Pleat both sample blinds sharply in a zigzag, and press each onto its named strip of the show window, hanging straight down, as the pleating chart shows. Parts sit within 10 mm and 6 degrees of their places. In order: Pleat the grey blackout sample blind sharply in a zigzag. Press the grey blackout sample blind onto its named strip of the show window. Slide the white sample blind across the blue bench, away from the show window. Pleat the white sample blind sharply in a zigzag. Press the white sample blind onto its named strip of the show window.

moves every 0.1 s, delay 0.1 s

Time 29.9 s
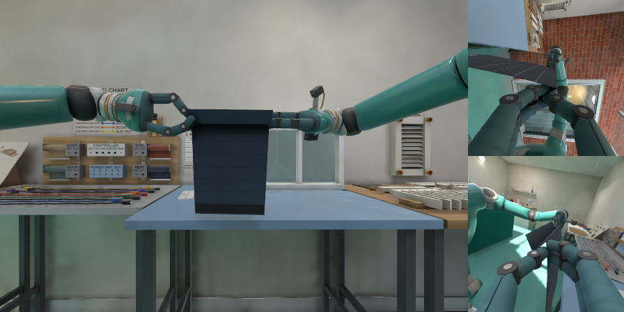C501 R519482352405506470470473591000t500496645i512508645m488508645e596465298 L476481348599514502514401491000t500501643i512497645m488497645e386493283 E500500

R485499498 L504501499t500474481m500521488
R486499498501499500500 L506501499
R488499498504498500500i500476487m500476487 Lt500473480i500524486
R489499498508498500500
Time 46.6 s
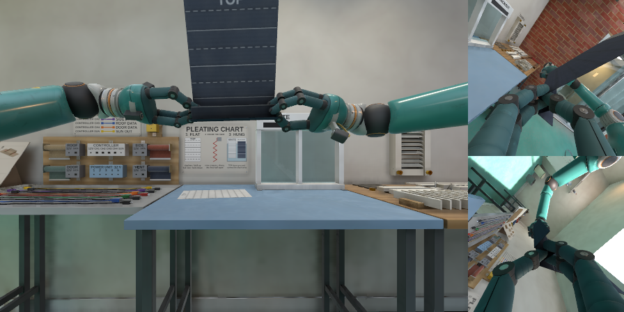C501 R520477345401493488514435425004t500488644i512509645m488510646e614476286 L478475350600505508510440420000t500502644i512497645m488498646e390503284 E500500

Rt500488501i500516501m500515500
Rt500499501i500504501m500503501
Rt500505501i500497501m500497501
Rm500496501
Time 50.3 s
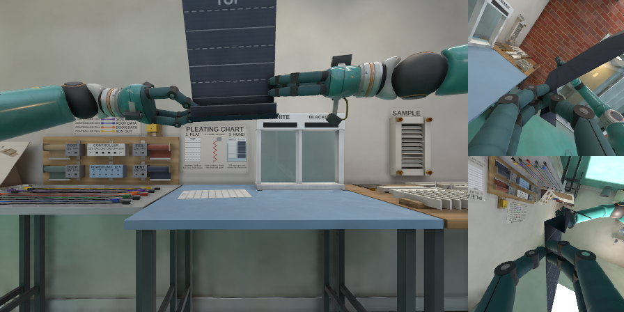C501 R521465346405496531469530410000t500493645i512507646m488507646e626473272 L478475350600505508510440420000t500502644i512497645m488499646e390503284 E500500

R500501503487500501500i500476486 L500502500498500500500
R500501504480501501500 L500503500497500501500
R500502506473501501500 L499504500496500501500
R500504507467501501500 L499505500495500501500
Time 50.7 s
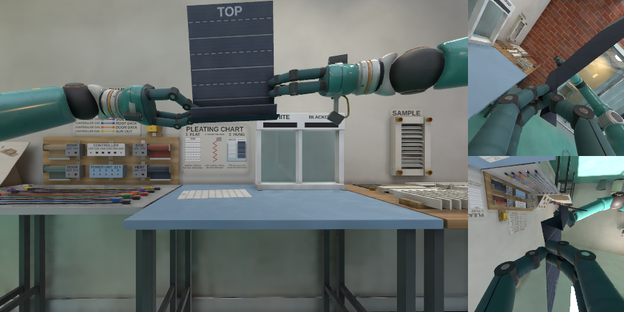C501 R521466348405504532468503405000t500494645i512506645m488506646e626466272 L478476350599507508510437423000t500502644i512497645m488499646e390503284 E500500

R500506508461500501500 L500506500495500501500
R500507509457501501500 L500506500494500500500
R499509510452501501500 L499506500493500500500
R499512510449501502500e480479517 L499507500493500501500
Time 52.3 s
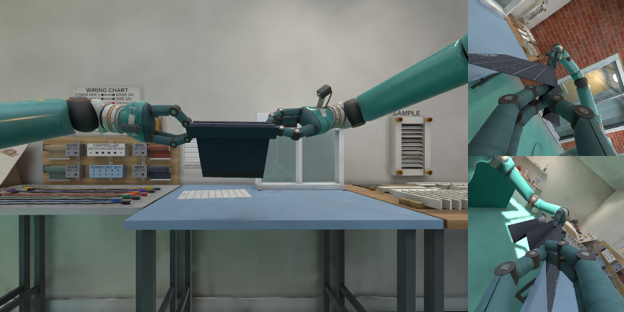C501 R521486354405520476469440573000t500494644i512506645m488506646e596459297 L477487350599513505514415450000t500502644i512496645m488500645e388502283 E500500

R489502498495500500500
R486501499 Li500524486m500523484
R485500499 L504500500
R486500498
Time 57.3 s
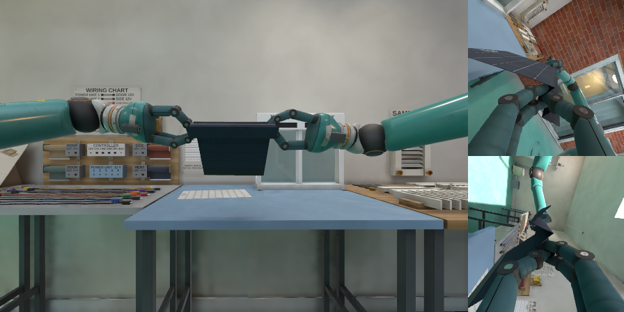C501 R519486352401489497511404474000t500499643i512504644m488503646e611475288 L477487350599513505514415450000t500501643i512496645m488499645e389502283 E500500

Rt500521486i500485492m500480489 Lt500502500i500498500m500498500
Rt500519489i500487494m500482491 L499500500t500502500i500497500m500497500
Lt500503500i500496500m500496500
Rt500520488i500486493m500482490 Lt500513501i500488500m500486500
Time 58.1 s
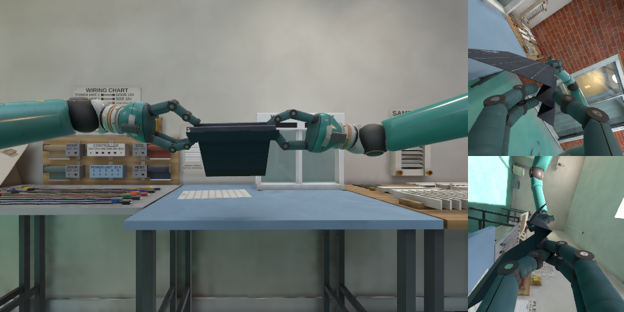C501 R520486352401489497511404474000t500498644i512504645m488503646e612475288 L477487350599513505514415450036t500527645i512474646m488474646e388502283 E500500

Lm500503501
L500500500m500504501
L499500500i500502500
L498500500
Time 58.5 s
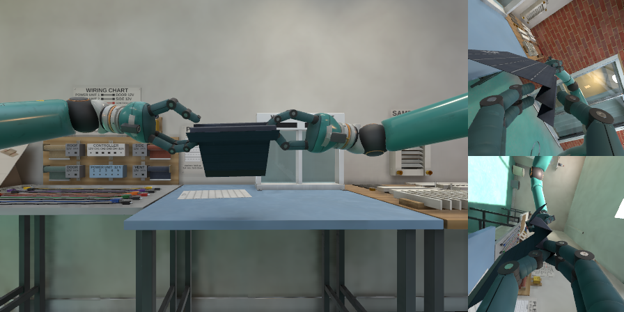C501 R520486352401489497511404474000t500498644i512504645m488503646e612475288 L477487350599513505514415450033t500525646i512475647m488475647e388502283 E500500

L494500500
L489500500
L486501503495500499500
L485502506488500498500
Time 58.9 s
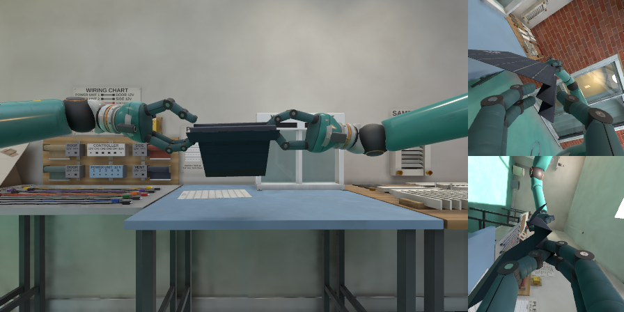C501 R520486352401489497511404474000t500498644i512504645m488503646e611475288 L474487350599513505514414450032t500525646i512476647m488476647e387501282 E500500

L489501510479501495500
L493501513471501493500
L496502516467501492500
L496502516467501492500
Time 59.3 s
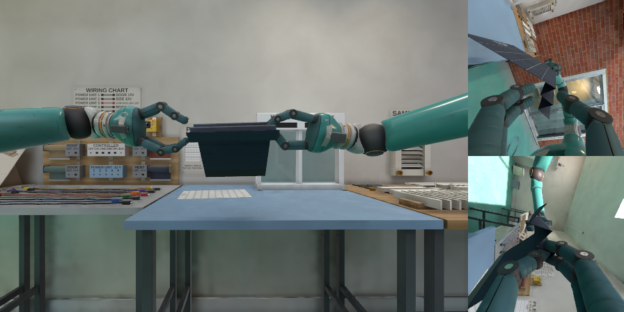C501 R520486352401489497511404474000t500498644i512504645m488503646e612475288 L469487355600506501506402483032t500525646i512476647m488476647e391501285 E500500

L497501513473501494500
L498501509481501496500
L499500504490500498500
L500501501496500499500
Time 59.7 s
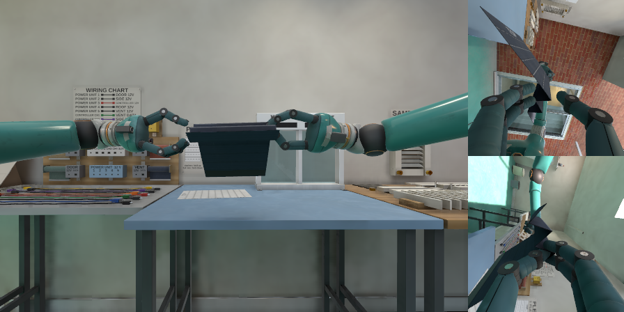C501 R520486352401489497511404474000t500498644i512504645m488503646e611475288 L468487360600497499498402520032t500525646i512476647m488476647e394500288 E500500

hold
hold
Rt500519488m500481489
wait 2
L504504502485497494500t500494500i500505500m500505500
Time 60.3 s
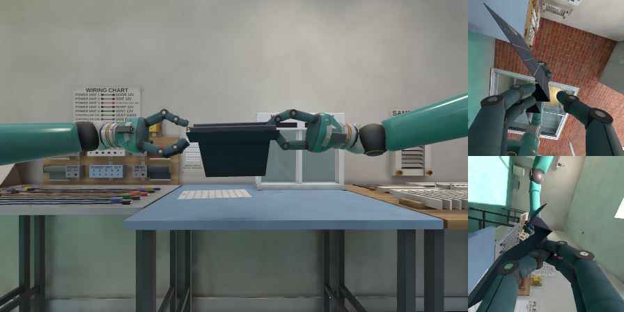C501 R520486352401489497511404474000t500498644i512504645m488503646e612475288 L468488360600497499497402520032t500525646i512476647m488476647e394501288 E500500

L508509503470494487500
L510513503461492482500t500494500i500505500m500506500e490524481
L511511503461491482500t500494500i500505500m500506500e489522480
L513507501474494489500t500494500i500505500m500506500
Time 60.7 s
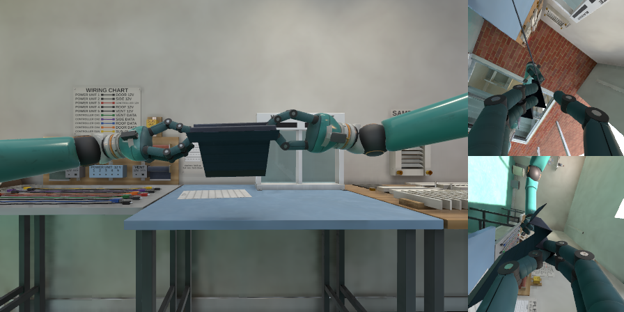C501 R520486352401489497511404474000t500498644i512504645m488503646e612475288 L471491361597480514476423559021t500519646i512481647m488481647e391509281 E500500

L514501500t500494500i500505500m500506500
L511500500t500494500i500505500m500506500
L506500500t500494500i500505500m500506500
L502500500t500494500i500505500m500506500
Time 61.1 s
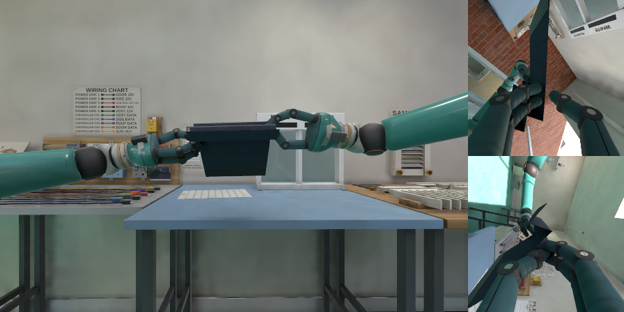C501 R520485352401489497511404474000t500498644i512504645m488503646e612474288 L476492362595477520469434569008t500512646i512486647m488488647e392511281 E500500

Lt500494500i500505500m500506500
L500500500500500500500i500505500m500506500
Rt500520487m500483490 Lt500500499i500506500m500501499
Lt500492496i500505498m500507497
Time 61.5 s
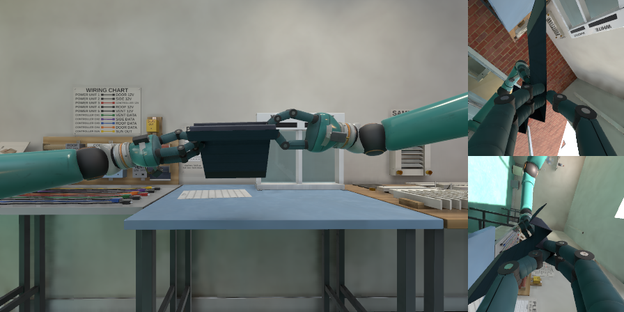C501 R520485352401489497511404474000t500498644i512504645m488503646e612475288 L477492362595477520469434569000t500508647i512491647m488492648e392511281 E500500

Lt500479488i500514493m500516492
L500499501504500500500t500468479i500521487m500525486
R500499499499500500500 L500498501509500500500t500466476i500524485m500528483
R500498498 L500497501516499500500i500524486m500527484
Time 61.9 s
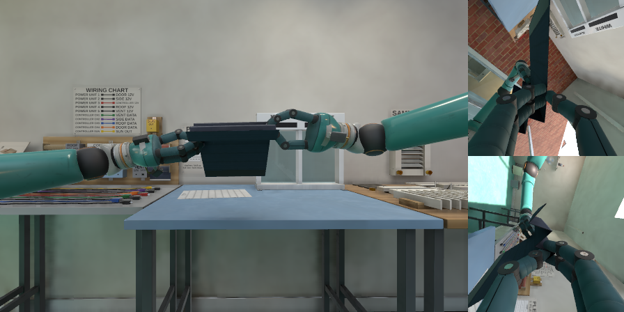C501 R520485352401489497511404474000t500498644i512504645m488503646e612474288 L477491362595476519470431566000t500506645i512493646m488493647e393512282 E500500

R500497498498500500500 L500495500523499500500
R500497497497499500500 L500493500531499499500
R500497497497499500500 L500491500538499499500t500468477
R501496497496500501500t500522486i500484491m500480489 L500489499544499500500
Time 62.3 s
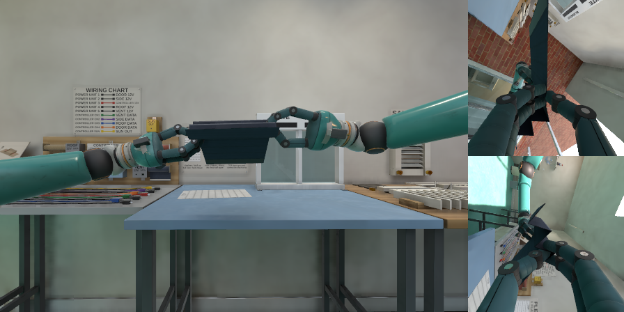C501 R520484351401489497511403477000t500499644i512504645m488503646e612473288 L477489361595470509469412535000t500506645i512493646m488494646e401514286 E500500

R501495496496500501500t500524483i500482490m500478487 L500487497548499500500
R500495496496499500500t500527480i500480488m500475485 L500487495550499499500
R500495496495499500500t500528479i500479487m500474484 L500487494552499499500
R500495496495500501500 L500487493552499500500
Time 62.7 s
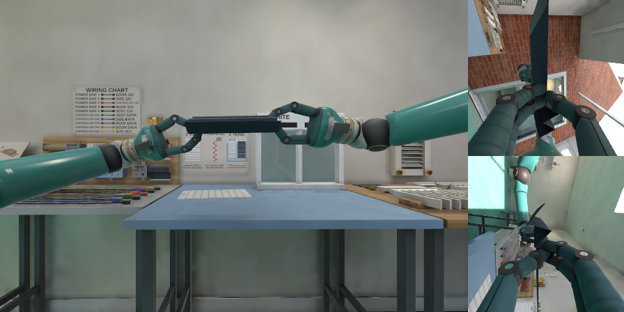C501 R520482349401488497512402483000t500499643i512503645m488503646e614472287 L477484359595471488469411468000t500506645i512493646m488494646e411509294 E500500

R500495496496500501500t500523484i500483490m500478487 L500488491550499500500
R500495496497499500500t500519488i500486493m500482490 L500490491546500500500
R500495497497499500500 L500492491541500499500
R500496497497499500500 L500493492535500499500
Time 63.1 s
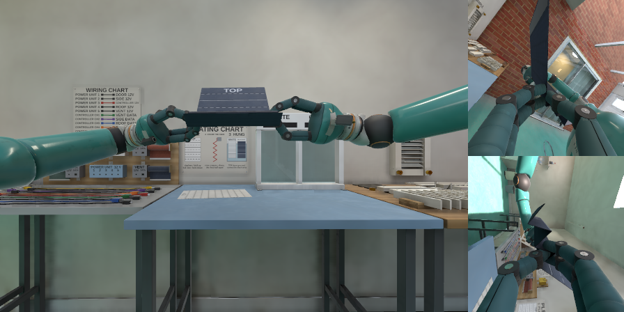C501 R520480347401488497513401489000t500499643i512503645m488503646e615471285 L477479356595486473469454417000t500506645i512493646m488494646e415501299 E500500

R500497498497500500500 L500495493528500500500
R500498499 L502496495520500500500
R500499499499500501500 L505498497512500500500
Rt500523485i500484491m500478488 L510499498
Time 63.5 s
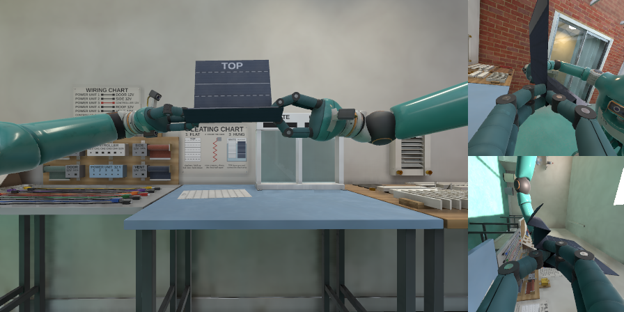C501 R520479347401487497513401492000t500499643i512503645m488504646e615470285 L477478353595496470470487406000t500506645i512493646m488494646e414499299 E500500

Rt500525482i500482490m500476486 L513500499501501500500
Rt500528480i500480489m500473484 L514501499
Rt500527480 L512500499
Rt500527480i500479488m500474485 L511500499496501500500
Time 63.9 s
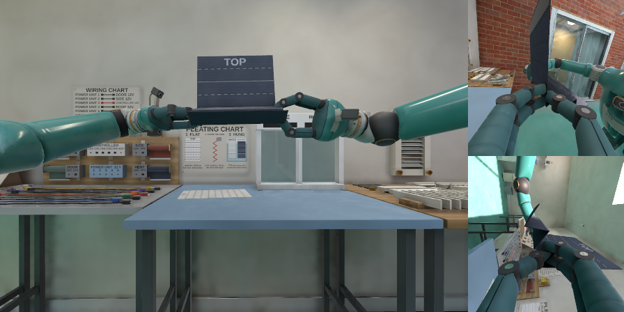C501 R522479347401487498513401492000t500500643i512503644m488504646e616470284 L479478353595497470470490405000t500506645i512494645m488494646e415499299 E500500

L510501499492501500500
L509501499489501500500
L509501499489501500500
L509501499493501500500
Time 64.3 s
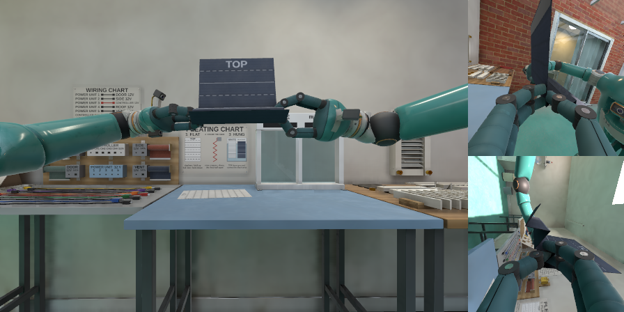C501 R522479347401487498514401492000t500500642i512503644m488503646e616470284 L479477354595493471470479407000t500506645i512494645m488494646e415500299 E500500

hold
hold
R491500499504499499500 L501500498t500475485i500518491m500520490
R491501499509499499500 L495500498500500500500t500491495i500507497m500507497
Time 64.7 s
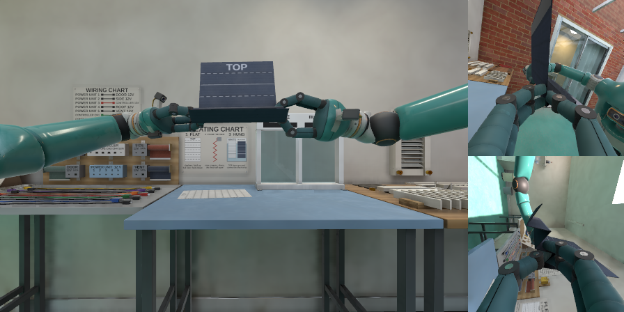C501 R522479347401487498513401492000t500500642i512503644m488503646e616470284 L479478354595493471470476408000t500506645i512494645m488494646e415501299 E500500

R493502498515500500500e496501504 L493500498501500500500t500501500i500499500m500499500
R496503498519500500500 L495500499502501500500t500502500i500498500m500498500
R499503498522500499500t500525482i500481489m500477486 L498500499505501500500t500502500i500497500m500497500
R500505499523500499500t500520487i500485492m500481489 L500500499507499500500t500503500i500496500m500496500
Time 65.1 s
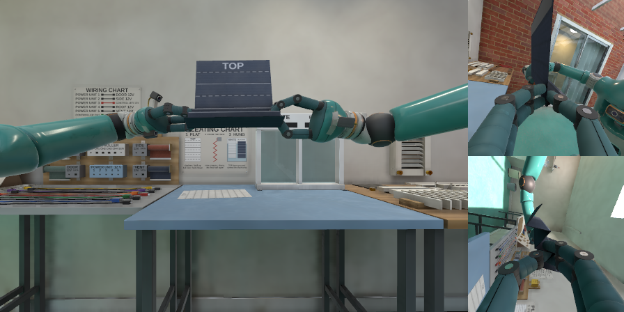C501 R520480346401488494513406469000t500500643i512503644m488503646e615472286 L477478353595494470469479407000t500509646i512492646m488492646e414500299 E500500

R500505499523500500500t500519488i500487493m500482490 L500500497504495503500t500511500i500490501m500490500e485503494
R500504499523500500500 L499501495498491506500t500510500i500492501
R500503500523500499500m500482491 L499502494489486507500t500507500m500494500
R500504500522501499500 L500503494480482507500
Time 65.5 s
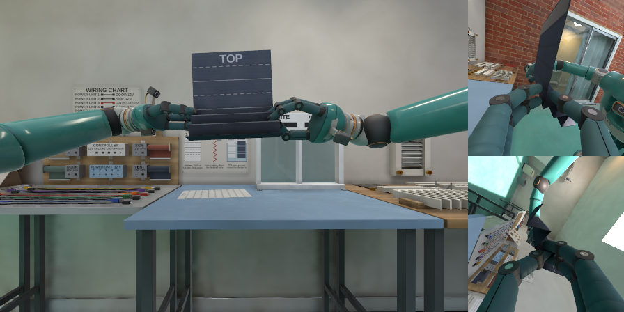C501 R520482345401490490514422439000t500500643i512503644m488503646e614474286 L477478352598500479479479404018t500518646i512484646m488483646e405503293 E500500

R500504500518500500500 L500504494473480507500
R500503500513500500500 L500503495471481506500
R500501501507500500500 L500502497475486503500
L501502498482491501500
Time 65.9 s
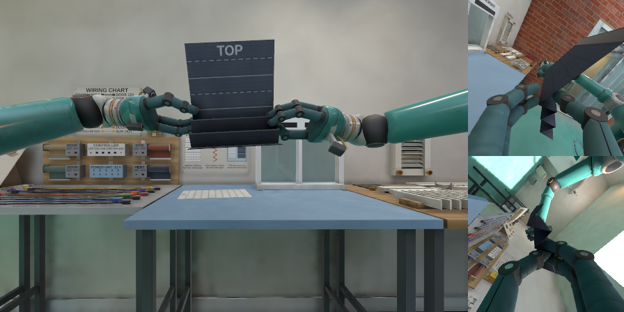C501 R520483345401493488514439422000t500500643i512503644m488503646e613476287 L477480350600507506509444418020t500519646i512482647m488482647e391505283 E500500

R500500500 L501501499490495501500
L500500500
hold
hold
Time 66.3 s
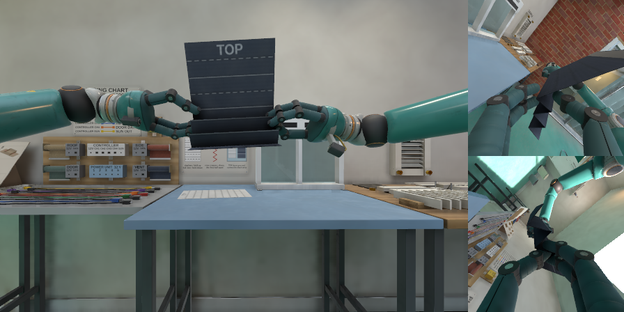C501 R520483345401493488514440421000t500500643i512503644m488503646e613476287 L477480350599509511515434426020t500519646i512482647m488482647e388503282 E500500

hold
L500501499508501498500t500495500i500505500m500505500
L499502498515501497500
L499503498514501498500t500495500i500505500m500505500
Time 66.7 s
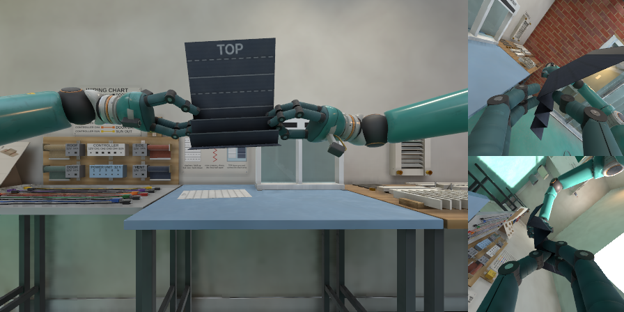C501 R520483345401493488514440422000t500500643i512503644m488503646e613476287 L477481350599506511512442419014t500516646i512485647m488485647e389506281 E500500

L499502499510501498500t500495500i500505500m500505500
Lt500495500i500505500m500505500
L500500500501500500500t500495500i500505500m500505500
Lt500495500i500505500m500505500
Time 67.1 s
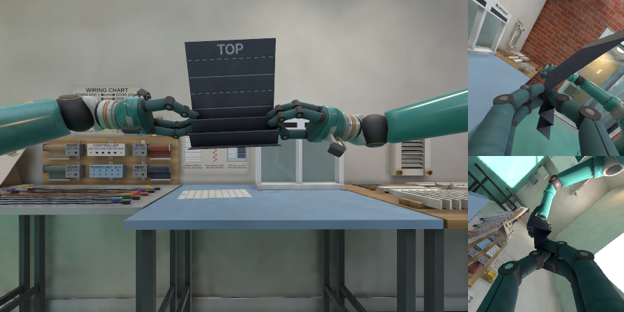C501 R520483345401493488514440422000t500500643i512503644m488503646e613476287 L477481349599503511511450414003t500510646i512491647m488490647e390509281 E500500

Lt500495500i500505500m500505500
Lt500497499i500503499m500503499
Lt500486493i500511495m500511495
Lt500478487i500518491m500518491
Lt500477486i500519490m500519490
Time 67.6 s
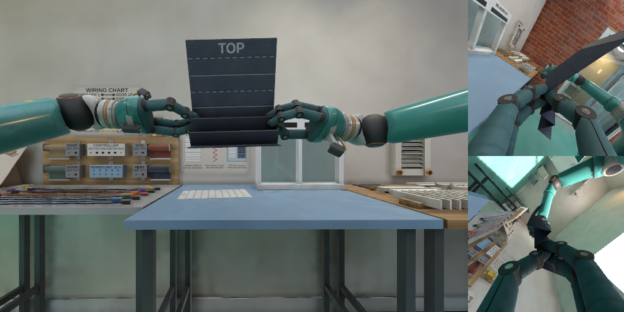C501 R520483345401493488514440422000t500499643i512503644m488503646e613476287 L477481349599504511511450414000t500504644i512496646m488495646e390509281 E500500

L500500500
Lt500479486i500518490m500517491
Lt500478486
Rt500515491i500490495m500486493 Lt500477485i500519489m500518490
Rt500505497i500496498m500495498 Li500520489
